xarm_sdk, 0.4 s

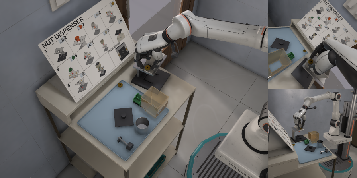R 617 157 160, 0 -3 -100, 90 44 -1, 13, tips 18 42 176, 25 90 178, 9 62 94, -14 58 84, -31 58 76. Camera 114 838 1138, 38 -45 -81, -76 -65 0
arm.set_servo_cartesian([616.6, 157.5, 160.2, -179.5, 1.5, 116.0])
arm.set_gripper_position(79)
arm.move_thumb(18.2, 42.4, 176.0)
arm.move_index(25.4, 90.2, 177.6)
arm.move_middle(9.4, 62.5, 94.0)
arm.move_ring(-13.9, 58.2, 83.8)
arm.move_little(-30.8, 58.1, 76.0)

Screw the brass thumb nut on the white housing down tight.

arm.set_servo_cartesian([616.4, 157.8, 160.2, -179.5, 1.5, 115.9])
arm.set_gripper_position(0)
arm.move_thumb(6.2, 55.3, 175.1)
arm.move_index(37.3, 77.8, 176.2)
arm.move_middle(9.4, 62.7, 96.9)
arm.move_ring(-13.9, 58.2, 86.8)
arm.move_little(-30.4, 58.2, 78.2)
